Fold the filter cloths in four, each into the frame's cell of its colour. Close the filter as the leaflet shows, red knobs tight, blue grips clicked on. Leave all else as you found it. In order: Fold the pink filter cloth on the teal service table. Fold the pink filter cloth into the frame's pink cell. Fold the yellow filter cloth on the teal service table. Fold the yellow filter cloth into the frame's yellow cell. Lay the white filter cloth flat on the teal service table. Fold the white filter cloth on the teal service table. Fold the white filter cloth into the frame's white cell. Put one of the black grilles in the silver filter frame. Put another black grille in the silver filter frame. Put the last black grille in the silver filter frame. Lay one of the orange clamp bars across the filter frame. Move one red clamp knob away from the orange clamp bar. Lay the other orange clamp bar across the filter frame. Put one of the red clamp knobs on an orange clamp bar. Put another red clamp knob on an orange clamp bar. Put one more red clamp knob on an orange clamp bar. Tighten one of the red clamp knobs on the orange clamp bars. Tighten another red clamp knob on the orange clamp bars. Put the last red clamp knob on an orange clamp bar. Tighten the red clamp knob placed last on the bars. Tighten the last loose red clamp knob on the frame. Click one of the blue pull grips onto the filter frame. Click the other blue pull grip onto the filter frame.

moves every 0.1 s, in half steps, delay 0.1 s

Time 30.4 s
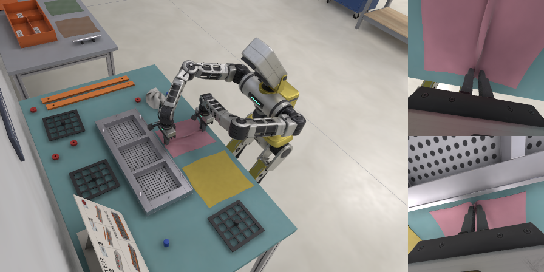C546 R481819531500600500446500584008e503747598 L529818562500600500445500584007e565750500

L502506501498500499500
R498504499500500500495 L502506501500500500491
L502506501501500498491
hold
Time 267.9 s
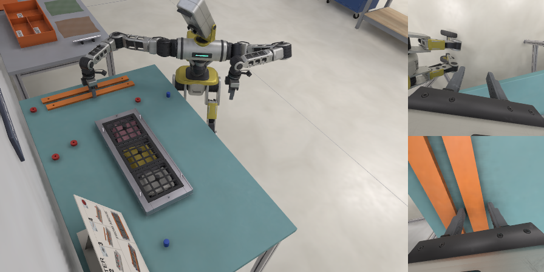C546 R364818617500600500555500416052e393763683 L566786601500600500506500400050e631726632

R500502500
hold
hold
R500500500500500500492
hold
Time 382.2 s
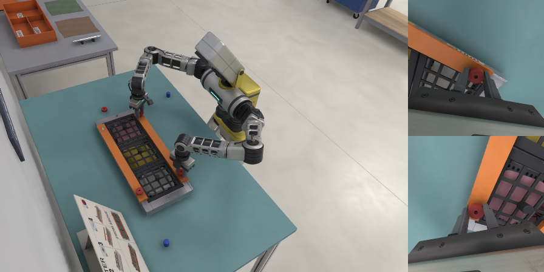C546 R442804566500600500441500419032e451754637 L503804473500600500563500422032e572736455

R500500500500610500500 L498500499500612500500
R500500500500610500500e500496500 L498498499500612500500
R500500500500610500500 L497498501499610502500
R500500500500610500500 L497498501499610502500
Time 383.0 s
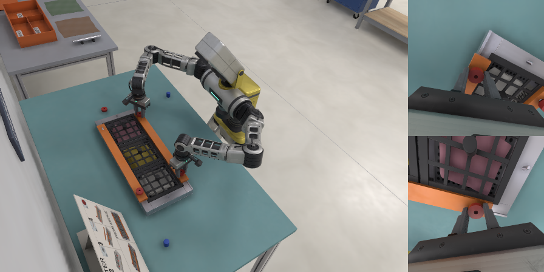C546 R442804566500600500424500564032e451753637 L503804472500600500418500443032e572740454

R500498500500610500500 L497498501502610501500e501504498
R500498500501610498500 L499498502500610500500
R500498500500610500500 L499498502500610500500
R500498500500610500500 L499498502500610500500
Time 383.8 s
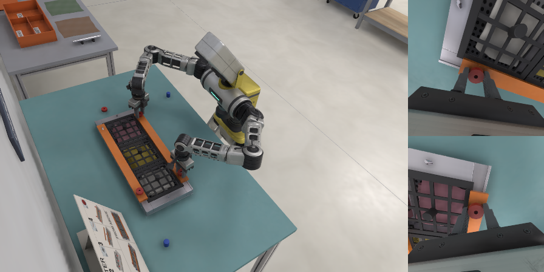C546 R442804566500600500570500571032e451752637 L503804472499600500449500586032e573743453

R500498500500604500500 L500498500500602500500e498500499
R500498500500566500500 L500498500500564500500
hold
hold
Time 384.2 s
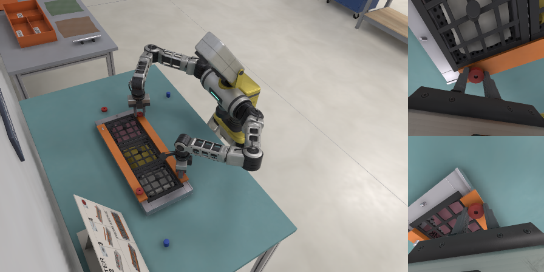C546 R442804566500600500598500520032e451751637 L503804472499600500507500600032e573743453

L500498500500500500500
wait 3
L500496500
R500496500
hold
hold
R500496500500500500514 L500496500500500500514
hold
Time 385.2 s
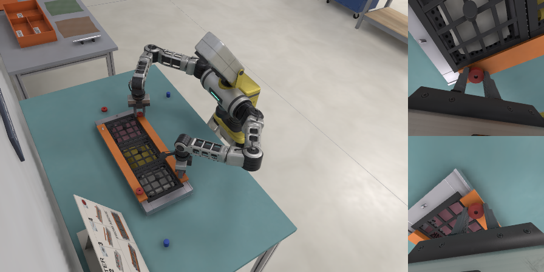C546 R442804566500600500598500520046e451751637 L503804472500600500507500600032e573743453

R500500500
hold
R500502500501476498500 L502502501500476500500
R502500501500432500500 L502500501500432500500
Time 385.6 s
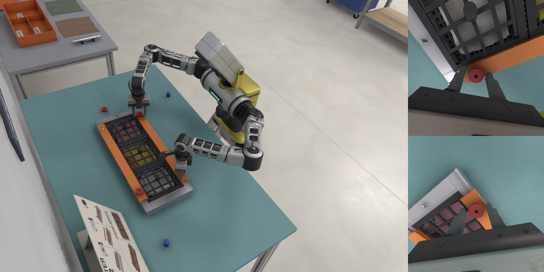C546 R442804566500600500597500526046e451751637 L503803473499600500500500600046e573743453

R502500501500402500500 L500500500501400498500
R500500500500392500500 L500500500501392498500e499492502
R498500499500390500500 L500502500500390500500
R500500500500390500500e500500500 L500500500500390500500
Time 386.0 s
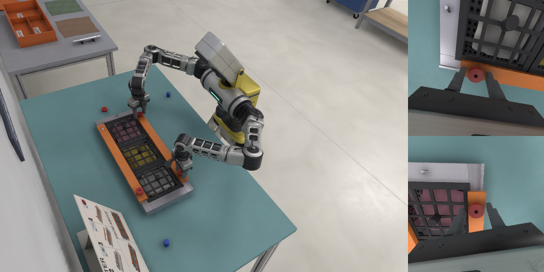C546 R442804565500600500551500586046e451753637 L503804472500600500430500571046e573742453

R500500500500390500500 L500500500500390500500
R500500500500390500500 L500500500500390500500e498488503
R500502500500390500500 L500500500500390500500
R500500500500390500500 L500498500500390500500
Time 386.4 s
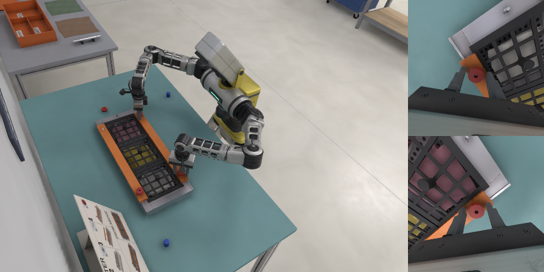C546 R442804565500600500472500596046e451753637 L503804472500600500400500497046e572740454

R500498500500390500500e501498503 L500500500500390500500
R500500500500390500500 L500500500500390500500
R500500500500390500500 L500500500500390500500e501488503
R500500500500390500500 L500500500500390500500
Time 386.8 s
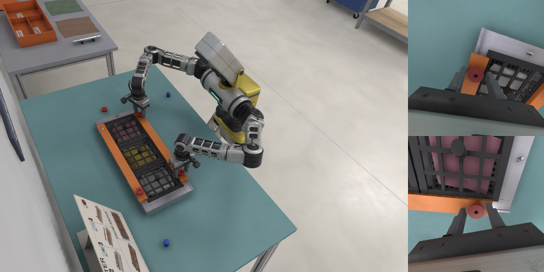C546 R442804566500600500410500544046e451754637 L503804472500600500434500425046e572739454

R500500500500390500500 L500500500500390500500
R500500500500390500500e500500500 L500500500500390500500
R500500500500390500500 L500500500499390502500
R500500500500390500500 L500500500500390500500e499486504
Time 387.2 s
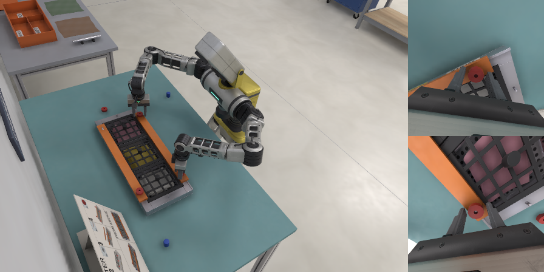C546 R442804566500600500406500465046e450754637 L503804473500600500510500401046e572738454

R500500500500390500500 L500500500500390500500
R500500500500390500500e501496503 L500498500500390500500
R500500500500390500500 L500500500500390500500
R500498500500390500500 L500500500500390500500
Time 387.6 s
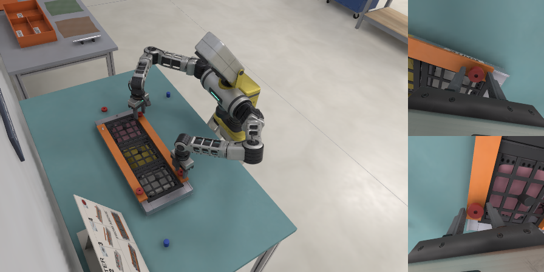C546 R442804566500600500462500407046e450754637 L503803472500600500580500440046e572735455

R500500500500390500500 L500500500500390500500e497486505
R500500500500390500500 L500500500500390500500
R500500500500390500500 L500500500500390500500
R500500500500390500500e501498503 L500500500500390500500
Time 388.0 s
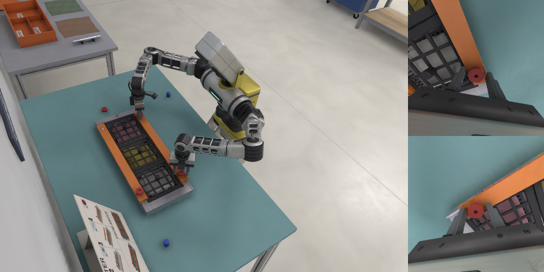C546 R442804566500600500542500409046e450755637 L503804472500600500598500518046e572733456

R500500500498390499500 L500500500500390500500
R500500500498390499500 L500500500500390500500e497482508
R500502500500414500500 L500500500500414500500
R500500500500458500500 L500498500500458500500
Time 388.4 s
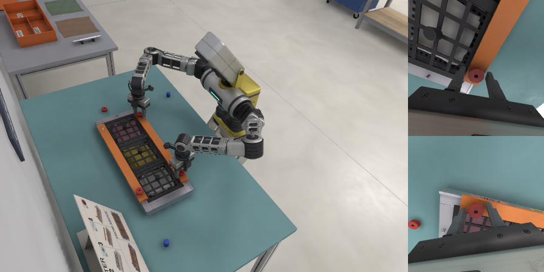C546 R442804566500600500593500463046e450755637 L503804472500600500559500580046e571729457

hold
hold
R500500500500500500474 L500500500500502500474
hold
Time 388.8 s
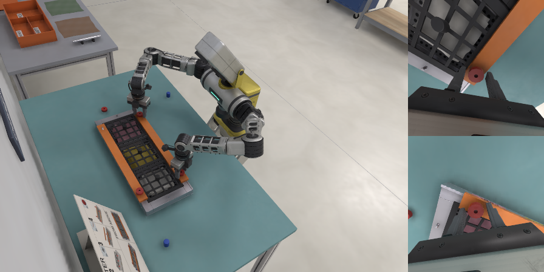C546 R442804566500600500595500468033e450755637 L503803472500600500556500583032e571729457

R500500500
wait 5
R500502500 L500502500
hold
hold
R500502500500546500500 L500504500500546500500
R500502500500592500500e501496503 L500504500500590500500e502508497
R500502500500608500500 L500502500500608500500
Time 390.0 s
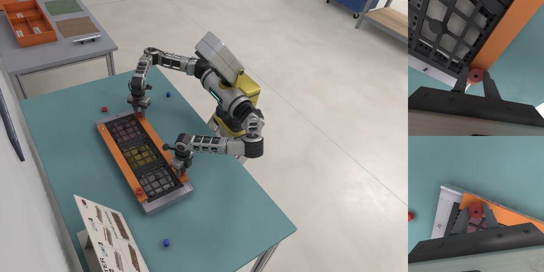C546 R442804566500600500585500447032e450755637 L503803472500600500573500568032e571730457

R500502500502610501500 L500502500500612500500
R500502500502610501500 L500502500500612500500
R500502500500610500500e500496500 L500502500500610500500
R500502500502610501500 L500502500500610500500
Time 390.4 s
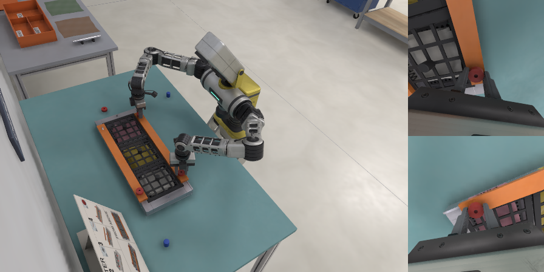C546 R442804566500600500519500402032e450755637 L503803473500600500600500493032e572733456

R500502500502610501500 L500502500500610500500
R501502498500610500500e501496496 L498502499500610500500
R501502498500610500500 L498502499500610500500e500512500
R501502498500610500500 L498502499500610500500
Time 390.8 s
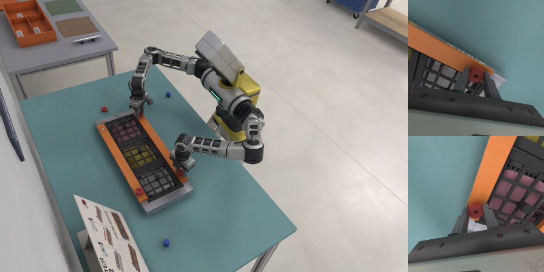C546 R442804566500600500441500419032e451754637 L503803472500600500563500422032e572736455

R501502498500610500500 L498502499500610500500
R501502498500610500500 L498502499500610500500
R501502498500610500500 L498502499500610500500e499508497
R499502497500610500500 L498502499500612500500
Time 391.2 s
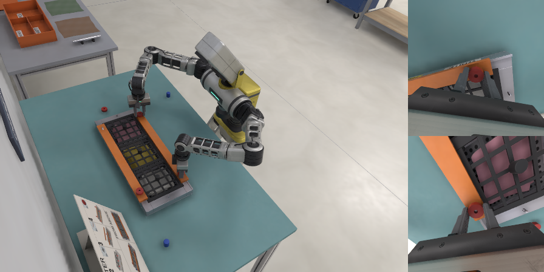C546 R442804566500600500401500488032e451754637 L503804472500600500486500401032e572738454

R499502497500610500500e500494500 L498502499500612500500
R499502497500612500500 L500502500499610502500
R499502497500612500500 L500502500499610502500
R498502499500610500500 L500502500500610500500e500504500
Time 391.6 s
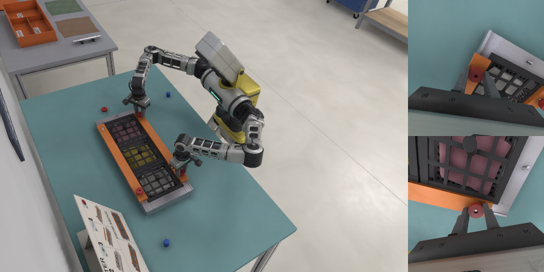C546 R442804566500600500424500565032e451754637 L503804472500600500418500443032e573740454

R498500499500610500500e500496500 L500502500500610500500
R498500499500610500500 L500502500500610500500
R498500499500610500500 L500502500500610500500
R498500499500610500500e501492498 L500502500500610500500
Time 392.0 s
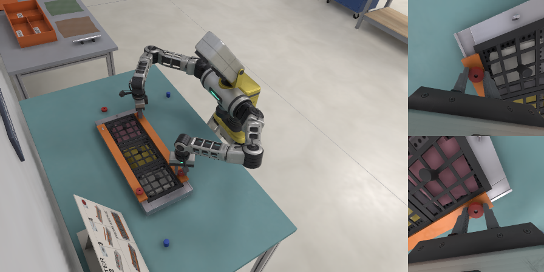C546 R442804566500600500495500600032e451753637 L503804472500600500402500522032e572741453

R498500499500612500500 L500502500500610500500e500506500
R498500499500612500500 L500502500500610500500
R498500499500610500500 L500502500500610500500
R498500499500610500500 L500500500500610500500
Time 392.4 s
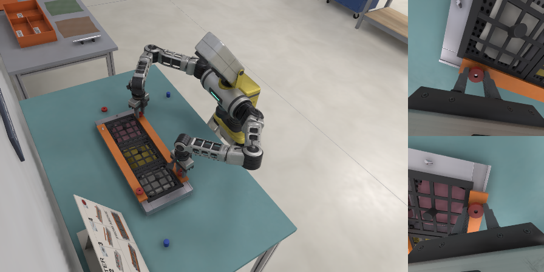C546 R442804566500600500570500571032e451752637 L503804472500600500449500586032e572743453

R500500500500602500500 L500500500500604500500e501506498
R499500502500564500500 L500500500500566500500
R499500502500524500500
hold
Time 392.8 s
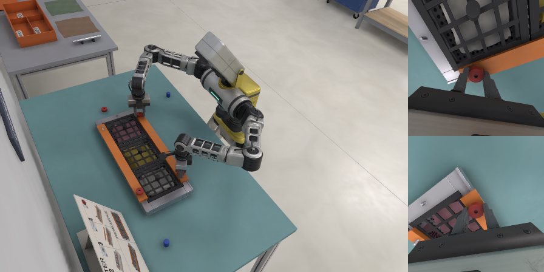C546 R442804566500600500598500520032e451752637 L503804472500600500507500600032e572744453

hold
R500500500500500500514 L500500500500500500514
hold
hold
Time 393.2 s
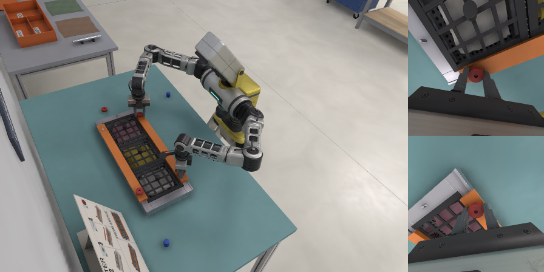C546 R442804566500600500598500519046e451752637 L503804472500600500507500600045e572744453

R500500500
R500500500500492500500 L500500500500492500500
R500500500500454500500 L500500500500454500500
R500500500500412500500 L500500500500414500500e502492501
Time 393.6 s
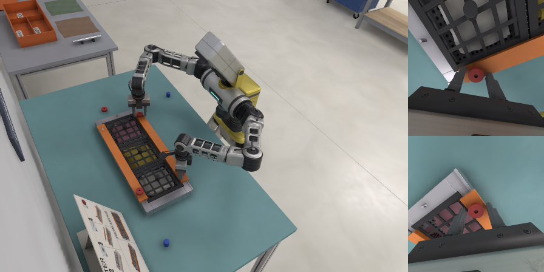C546 R442804566500600500597500525046e451752637 L503804472500600500500500600046e572744453

R500500500500394500500 L500500500500394500500
R500500500500390500500 L500500500499390502500
R500500500500390500500e500500500 L500502500500390500500e499494502
R500500500500390500500 L500500500500390500500
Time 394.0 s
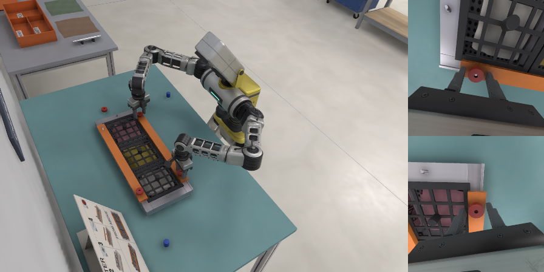C546 R442804566500600500551500586046e451753637 L503804472500600500430500571046e572742453

R500500500500390500500 L500498500500390500500
R500502500500390500500 L500500500500390500500e501488503
R500500500500390500500 L500500500500390500500
R500500500500390500500e501496503 L500500500499390502500
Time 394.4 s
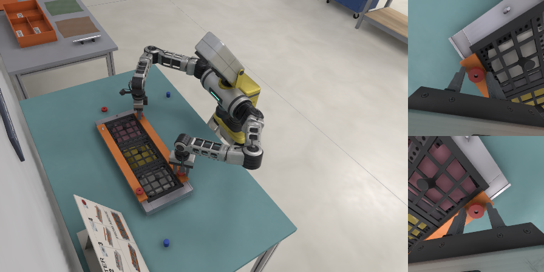C546 R442804565500600500471500596046e451754637 L503804472500600500400500497046e572740454

R500500500500390500500 L500500500499390502500
R500500500500390500500 L500500500500390500500
R500500500500390500500 L500500500502390501500e498492503
R500500500500390500500 L500500500500390500500
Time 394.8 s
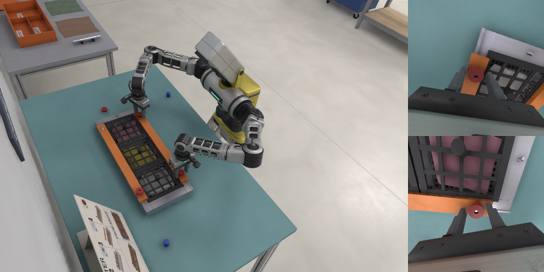C546 R442804566500600499410500544046e451754637 L503804472500600500434500425046e572739454

R500500500500390500500e500498500 L500500500500390500500
R500500500500390500500 L500500500500390500500
R500500500500390500500 L500500500500390500500
R500500500500390500500 L500500500500390500500e499488504
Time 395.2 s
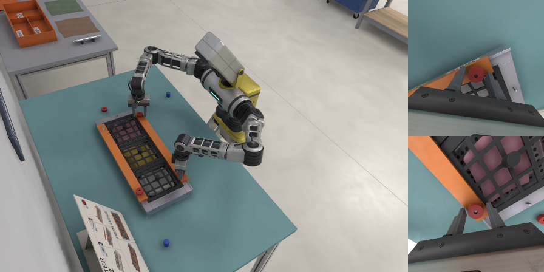C546 R442804566500600500407500464046e450754637 L503804472500600500510500401046e572737454

R500500500500390500500 L498500499500390500500
R500500500500390500500e500496500 L500500500500390500500
R500500500500390500500 L500500500500390500500
R500500500499390502500 L500500500500390500500
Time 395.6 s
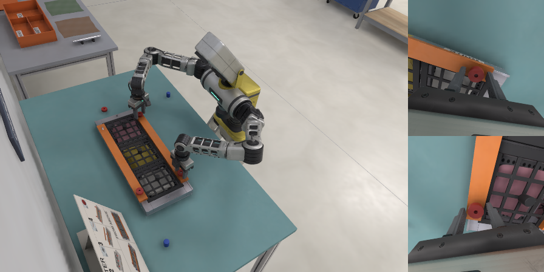C546 R442804566501600500463500407046e450754637 L503804472500600500580500440046e572735455

R500500500499390502500 L500500500500390500500e498486506
R500500500500390500500 L500500500500390500500
R500500500500390500500e500498500 L500500500500390500500
R500500500500390500500 L500500500500390500500
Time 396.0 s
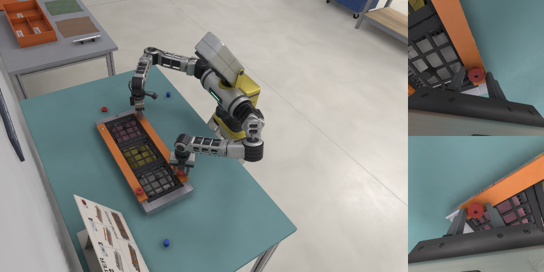C546 R442804566500600500543500410046e450755637 L503804472500600500598500518046e572732456

R500500500500390500500 L502500501500390500500
R500502500500398500500 L502500501500398500500
R500502500500436500500 L500502500500436500500
R500502500500476500500 L500504500
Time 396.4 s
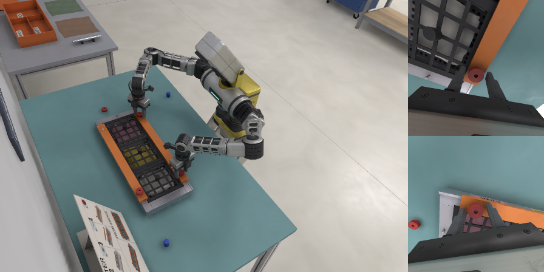C546 R442804565500600500593500464046e450756637 L503804472499600500559501581046e571730457

R500502500
L500500500500500500500
R500500500500502500474 L500500500500500500474
hold
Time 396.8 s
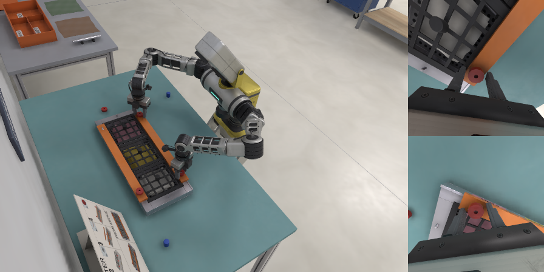C546 R442804566500600500595500468046e450756637 L503804472500600500556500583045e571730457

hold
R500500500
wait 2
R500500500500546500500e502492501 L500500500500546500500e500502500
R500500500500590500500 L500500500500592500500
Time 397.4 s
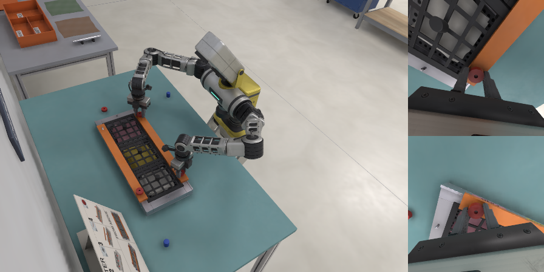C546 R442804566500600500593500464032e450755637 L503804472500600500559500581032e571731457

R500500500500608500500 L500500500500608500500
R500500500500610500500 L500500500500608500500
R500500500500610500500e500496500 L500500500500610500500e499508497
R500500500500610500500 L500500500500610500500
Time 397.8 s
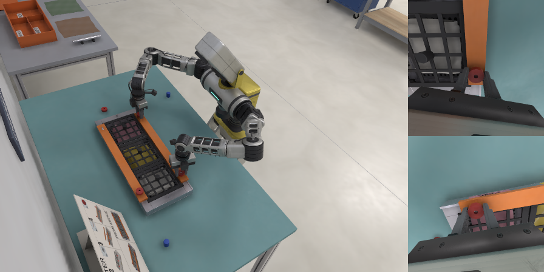C546 R442804566500600500539500408032e450755637 L503804472500600500599500514032e572733456

R500500500500610500500 L500500500500610500500
R500500500500610500500 L500500500500610500500
R501500498500610500500e500494500 L500500500500610500500e501504498
R501500498500610500500 L500500500500610500500
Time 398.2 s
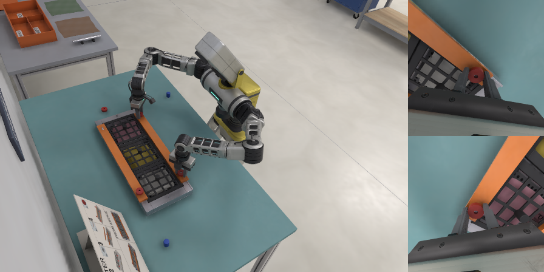C546 R442804566500600500459500409032e450755637 L503804472500600500578500437032e572736455

R501500498500610500500 L500500500500612500500
R501500498500610500500 L500500500500612500500
R501500498500610500500e499496497 L500500500500610500500
R499500497500604500500 L500500500500602500500
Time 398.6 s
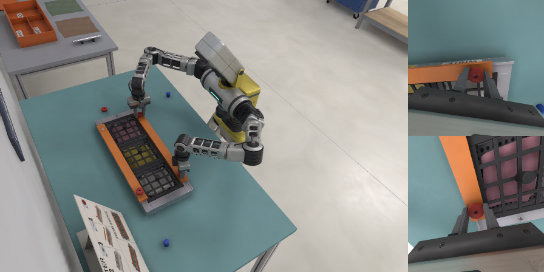C546 R442805566500600500405500468032e450755637 L503804472500600500506500400032e572738454

R499500497500566500500 L500500500500564500500
L500500500500524500500
hold
hold
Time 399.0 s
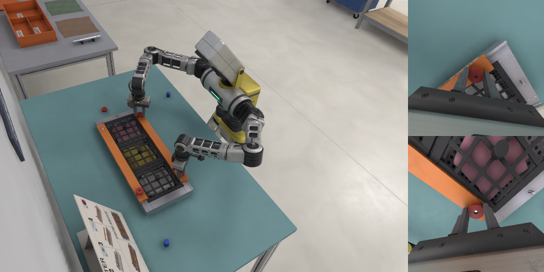C546 R442805566500600500400500507032e450754637 L503804472500600500467500406032e572738454

R499500497500546500500 L500500500500544500500
R499500497500592500500 L500500500500590500500
R499500497500608500500 L500500500500608500500
R498500499500608500500e499494497 L500500500500610500500e501506498
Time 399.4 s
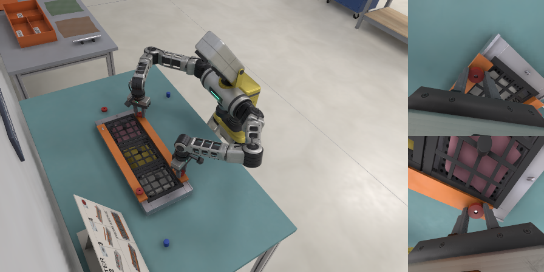C546 R442805566500600500412500548032e450755637 L503804472500600500431500427032e572740453

R498498499500610500500 L500500500500610500500
R498498499502610501500 L500500500500610500500
R498498499502610501500 L500498500500610500500e500502500
R498498499500612500500 L500498500500610500500
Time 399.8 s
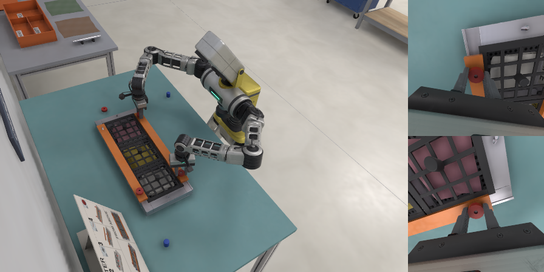C546 R442805566500600500475500597032e450754637 L503804472500600500400500501032e572741453

R498498499501612498500e500494500 L500498500500610500500
R498498499501610498500 L500498500500612500500
R498498499502610501500 L500498500500612500500
R498498499502610501500 L500498500500610500500e500504500
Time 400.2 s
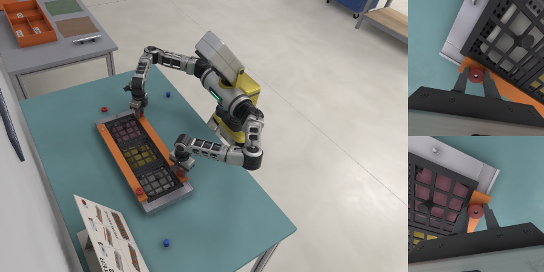C546 R442805566500600499554500584032e450754637 L503804472500600500433500574032e572743453

R498498499500610500500e500494500 L500498500500610500500
R500498500500602500500 L500498500500602500500
R500498500500566500500 L500498500500564500500
L500498500500524500500
